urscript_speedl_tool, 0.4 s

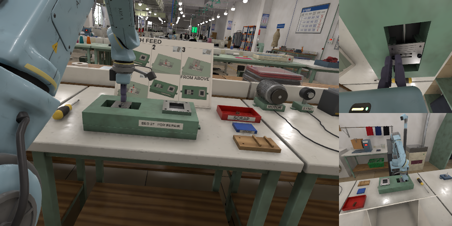R -137 220 673, -1 100 1, 9 1 -100, 7. Base. Camera 298, 3 36 93, 100 -8 0

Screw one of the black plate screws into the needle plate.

speedl(in_tool([-0.007, -0.003, 0.000, -0.02, 0.02, 2.23]), a=5)
rq_move(255)
set_base([0.000, 0.000, 0.000])
